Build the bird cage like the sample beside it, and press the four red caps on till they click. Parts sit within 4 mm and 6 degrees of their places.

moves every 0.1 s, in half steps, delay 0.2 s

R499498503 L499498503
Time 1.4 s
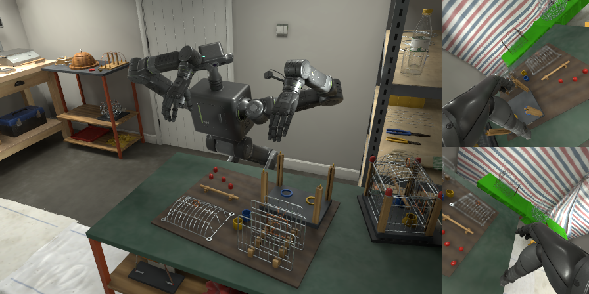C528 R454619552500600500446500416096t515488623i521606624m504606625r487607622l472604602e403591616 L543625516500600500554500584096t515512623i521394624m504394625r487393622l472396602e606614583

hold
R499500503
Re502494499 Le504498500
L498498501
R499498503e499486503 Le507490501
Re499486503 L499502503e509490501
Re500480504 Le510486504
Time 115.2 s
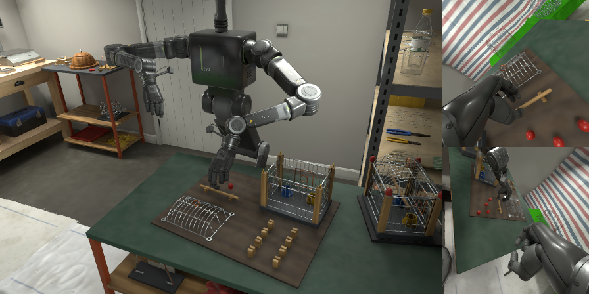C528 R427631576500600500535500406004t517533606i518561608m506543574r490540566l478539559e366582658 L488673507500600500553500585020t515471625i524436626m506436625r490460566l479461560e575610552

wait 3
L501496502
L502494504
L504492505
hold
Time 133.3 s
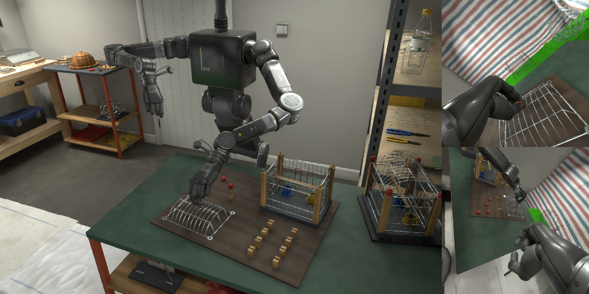C528 R427631576500600500535500406004t517533606i518561608m506543574r490540566l478539559e366582658 L470668476482594472550533580000t515460624i523449626m506448625r490460563l479461557e558617549

L501472502i500502499
L501454502l500500499
L499432503t501497499
L501414502
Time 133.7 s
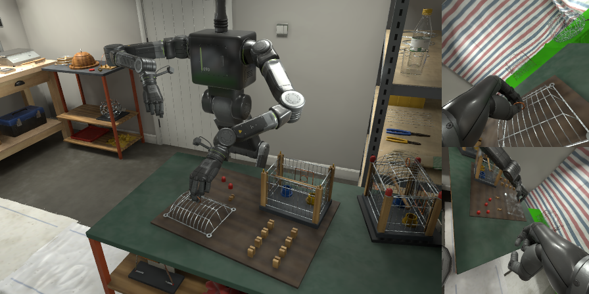C528 R427631576500600500535500406004t517533606i518561608m506543574r490540566l478539559e366582658 L470665476482594472550533580000t515460624i523450626m506448625r490459561l479460555e559614548

L503396503
L508388503e518448486
L519388505e526446489
L535392507e535448496
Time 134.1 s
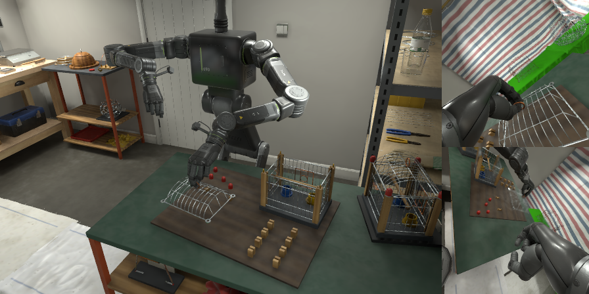C528 R427631576500600500535500406004t517533606i518561608m506543574r490540566l478539559e366582658 L470647476482594472550533580000t515459624i524450625m506448625r490459561l478460555e561608546

L554406510e548456506
L574420510e563458515
L592444512
L605462513
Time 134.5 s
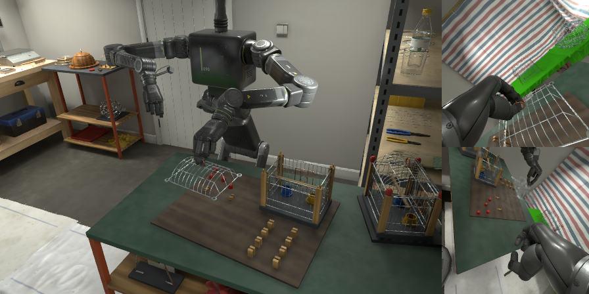C528 R427631576500600500535499406004t517533606i518561608m506543574r490540566l478539559e366581658 L478628477482594472550533580000t515459624i524450625m506448625r490459561l479460555e568599545

L610476515
L615488515
L615494515
L615496515
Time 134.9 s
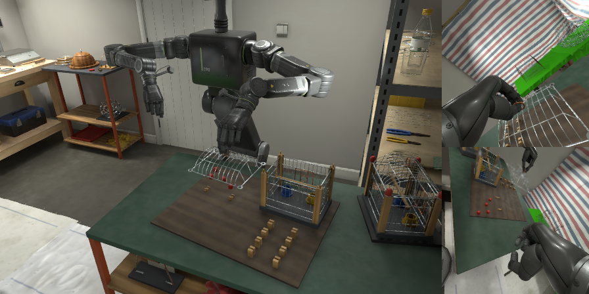C528 R427631576500600500535500406004t517533606i518561608m506543574r490540566l478539559e366582658 L498621479482594472550533580000t515459624i524450625m506448625r490459561l479460555e584592552

L617496516501500497500
L617496516
L615496517
L615496515
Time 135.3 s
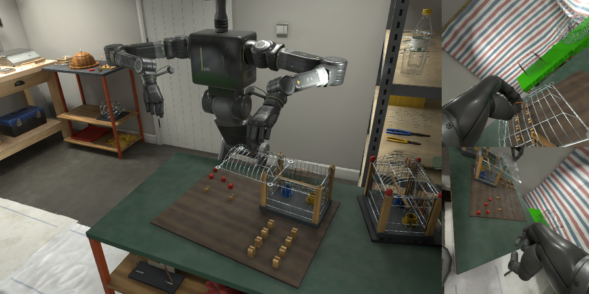C528 R427631576500600500535500406004t517533606i518561608m506543574r490540566l478539559e366582658 L518621481483594472550533580000t515459624i524450625m506448625r490459561l479460555e600586564

L608498515
L601500514
L585502512
L564504508
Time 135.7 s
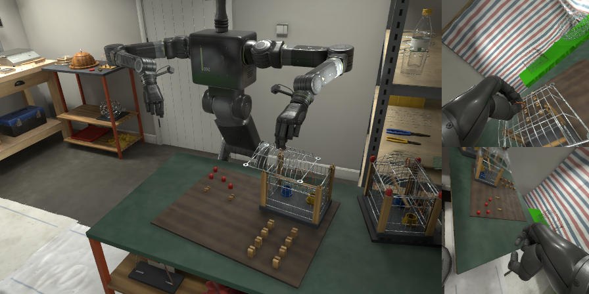C528 R427631576500600500535500406004t517533606i518561608m506543574r490540566l478539559e366582658 L540621483483595472551533580000t515459624i524450625m506448625r490459561l479460555e610577576

L539506505
L521504504
L508502503
hold
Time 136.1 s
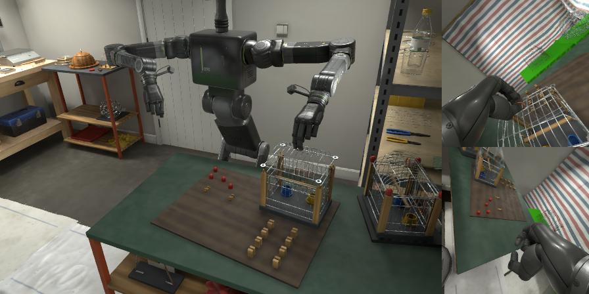C528 R427631576500600500535500406004t517533606i518561608m506543574r490540566l478539559e366582658 L554623485483595472551533580000t515459624i524450625m506448625r490459561l479460555e613573583

hold
hold
hold
hold
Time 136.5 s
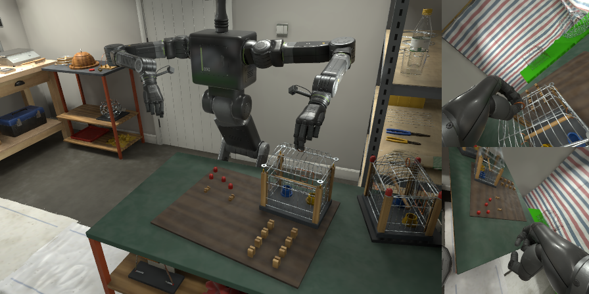C528 R427631576500600500535500406004t517533606i518561608m506543574r490540566l478539559e366582658 L555623485483595472551532580000t515459624i524450625m506448625r490459561l479460555e614572584

L497496503
L494496502
hold
hold
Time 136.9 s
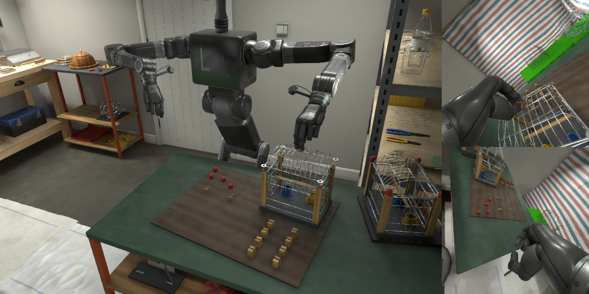C528 R427631576500600500535500406004t517533606i518561608m506543574r490540566l478539559e366582658 L555623485483595472551532580000t515459624i524450625m506448625r490459561l479460555e614572584

hold
L499498503
L499498503500498500500
L498500505500496500500
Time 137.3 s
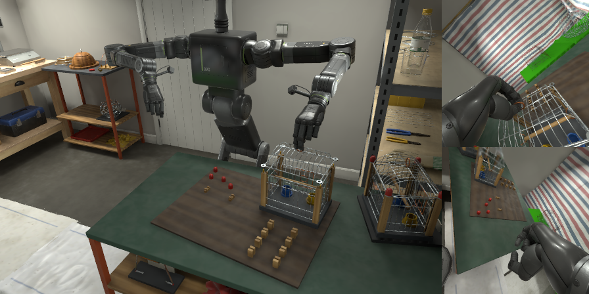C528 R427631576500600500535500406004t517533606i518561608m506543574r490540566l478539559e366582658 L555623485483595472551532580000t515459624i524450625m506448625r490459561l479460555e613572584

L496500506498494501500
L496502506
L498502505500496500500
L498502505502496499500
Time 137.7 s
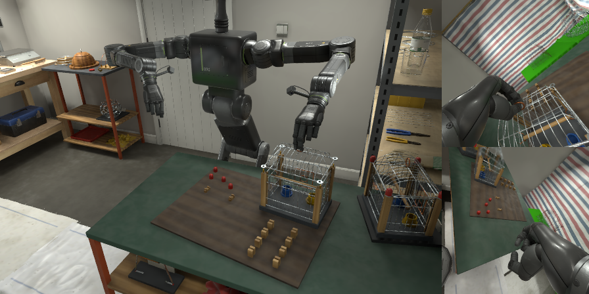C528 R427631576500600500535500406004t517533606i518561608m506543574r490540566l478539559e366582658 L555624485484595472549533581000t515459624i524450625m506448625r490459561l479460555e614572584

L497500503
hold
hold
hold
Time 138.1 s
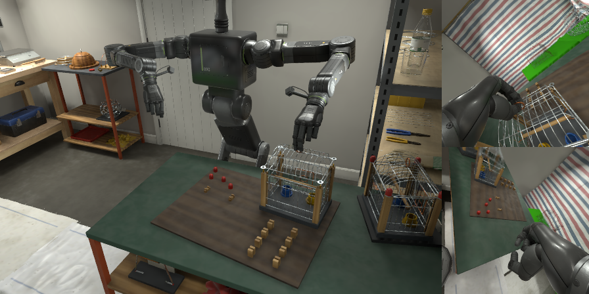C528 R427631576500600500535500406004t517533606i518561608m506543574r490540566l478539559e366582658 L554625486484595472547532582000t515459624i524450625m506448625r490459561l479460555e614572584

L501500502500498500500
L501502502
L501504502
L501502502498498501500
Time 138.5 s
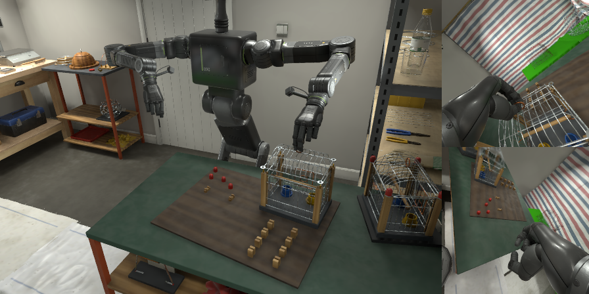C528 R427631576500600500535500406004t517533606i518561608m506543574r490540566l478539559e366582658 L555625485484595472546532583000t515459624i524450625m506448625r490459561l479460555e614572584

L501504502
L499506503
L499506503
L499508503
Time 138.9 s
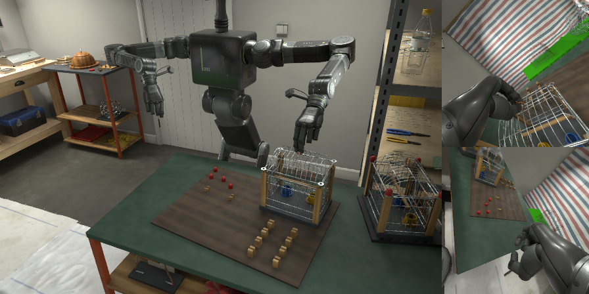C528 R427631576500600500535500406004t517533606i518561608m506543574r490540566l478539559e366582658 L555626485484594471545533583000t515459624i524450625m506448625r490459561l479460555e614572584

L499508503
L499510503
L499508503
L500506504
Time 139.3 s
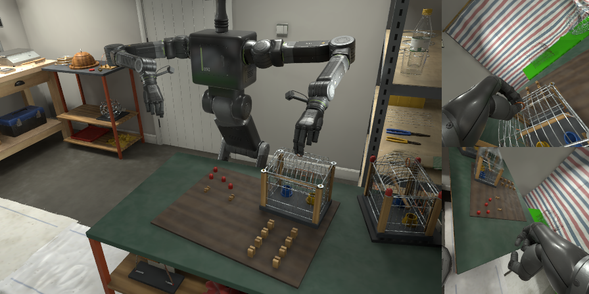C528 R427631576500600500535500406004t517533606i518561608m506543574r490540566l478539559e366582658 L555628485484594471545533583000t515459624i524450625m506448625r490459561l479460555e614572584

L500502504
L500500504
L500500504
hold
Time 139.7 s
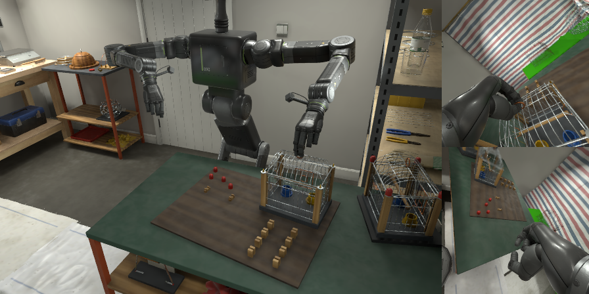C528 R427631576500600500535500406004t517533606i518561608m506543574r490540566l478539559e366582658 L555630486484594471545533583000t515459624i524450625m506448625r490459561l479460555e613572584

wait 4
Lt500499500i500501500
Lt500501500i500499500m500499500
Lt500502500i500499500m500498500
Lt500502500i500497500m500497500
Lt500504500i500494500m500495500r500500501l500500501
Lt500510500i500488500m500490500r500500502l500500502
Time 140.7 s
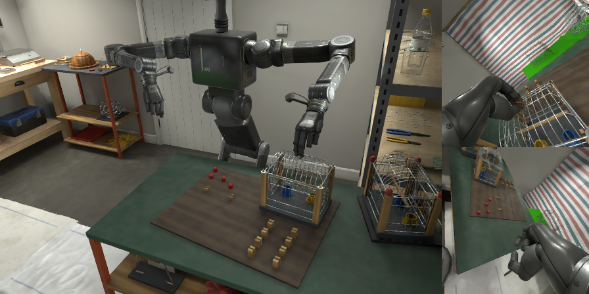C528 R427631576500600500535500406004t517533606i518561608m506543574r490540566l478539559e366582658 L556630486484594471545533583000t515460624i524449625m506447625r490459561l479460555e614572584

Lt500514500i500486500m500487500l501501503
Lt500510500i500489500r500500502
Li500494500r500500502l500501502
Lr500500502l500500502
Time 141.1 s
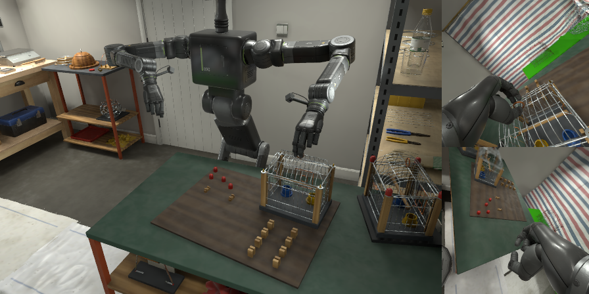C528 R427631576500600500535500406004t517533606i518561608m506543574r490540566l478539559e366582658 L556630486484594471545533583011t515467624i524441625m506439625r490459562l478460556e614572584

hold
Lr500501501
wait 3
L498494501
L496484502
L493472503501500497500
